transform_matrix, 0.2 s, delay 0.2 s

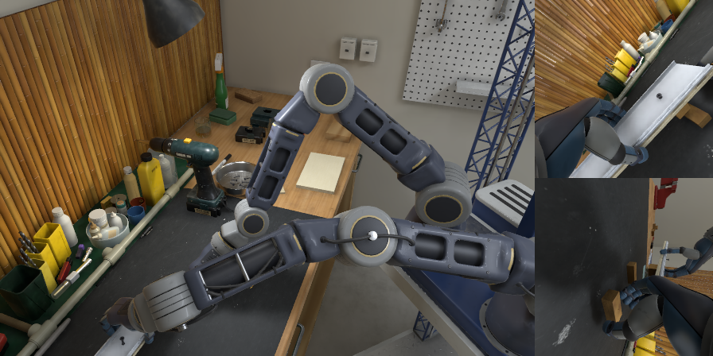R 761 -289 20, 39 -47 -79, 77 63 0, 40, tips 13 13 104, 17 66 105, 4 66 105, -11 66 102. L 906 -166 86, 8 -10 -99, -65 75 -12, 55, tips 13 -6 105, 17 -74 105, 3 -74 105, -10 -74 102. Camera 866 375 787, -33 -74 -59, -91 42 -1
right matrix: -0.500 0.773 0.391 0.761 0.612 0.635 -0.471 -0.289 -0.613 0.003 -0.790 0.020; gripper: 0.040; thumb: 0.013 0.013 0.104; index: 0.017 0.066 0.105; middle: 0.004 0.066 0.105; ring: -0.011 0.066 0.102
left matrix: -0.760 -0.646 0.077 0.906 -0.650 0.754 -0.095 -0.166 0.003 -0.123 -0.992 0.086; gripper: 0.055; thumb: 0.013 -0.006 0.105; index: 0.017 -0.074 0.105; middle: 0.003 -0.074 0.105; ring: -0.010 -0.074 0.102

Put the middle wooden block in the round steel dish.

right matrix: -0.501 0.772 0.391 0.761 0.612 0.635 -0.471 -0.289 -0.612 0.003 -0.791 0.020; gripper: 0.026; thumb: 0.013 0.021 0.104; index: 0.017 0.057 0.105; middle: 0.004 0.058 0.105; ring: -0.011 0.058 0.102
left matrix: -0.760 -0.646 0.077 0.906 -0.650 0.754 -0.095 -0.167 0.003 -0.122 -0.992 0.086; gripper: 0.040; thumb: 0.012 -0.029 0.102; index: 0.017 -0.062 0.104; middle: 0.003 -0.067 0.104; ring: -0.011 -0.071 0.102
